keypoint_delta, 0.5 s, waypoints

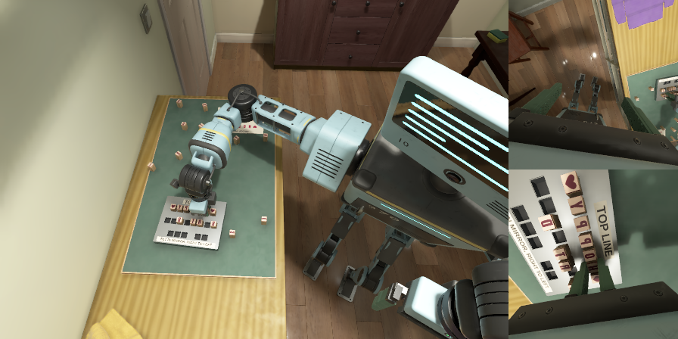R -167 898 411, 1 100 -1, 12 1 99, 17. L 252 503 34, 0 100 0, -84 0 53, 110. Base. Camera 949, 0 84 54, 100 0 0

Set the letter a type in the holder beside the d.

R499499500497500486500500514 L500500500 B500500500
